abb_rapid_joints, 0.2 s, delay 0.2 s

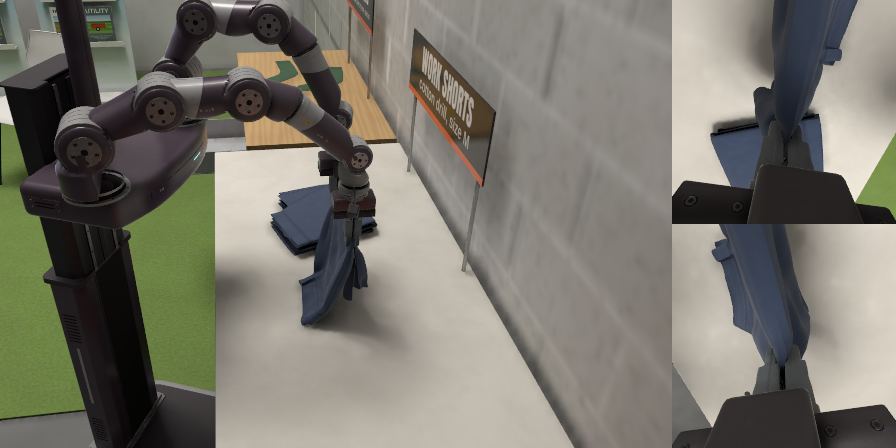R joints -29 65 11 54 0 49 -84, 533 69 1034, 0 0 -100, 92 39 0, 9. L joints 10 27 52 74 0 29 -76, 447 256 1033, -1 -1 -100, -92 -40 2, 8. Torso joints 916. Base. Camera 780 -1119 1857, -20 82 -54, 97 25 2
T_ROB_R: MoveAbsJ [-28.7,65.2,11.1,54.5,-0.3,48.9,-84.0], vmax, fine, tool0;
T_ROB_R: g_MoveTo 9.2;
T_ROB_L: MoveAbsJ [9.8,26.6,51.5,73.7,0.2,28.9,-76.3], vmax, fine, tool0;
T_ROB_L: g_MoveTo 7.7;
Set_torso [916.5];
Set_base [0.0,0.0,0.0];

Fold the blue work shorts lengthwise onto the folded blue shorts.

T_ROB_R: MoveAbsJ [-28.6,59.4,11.6,58.5,-0.3,50.4,-83.6], vmax, fine, tool0;
T_ROB_R: g_MoveTo 5.3;
T_ROB_L: MoveAbsJ [9.8,21.0,50.4,77.2,0.3,32.1,-76.9], vmax, fine, tool0;
T_ROB_L: g_MoveTo 6.1;
Set_base [0.0,0.1,0.0];
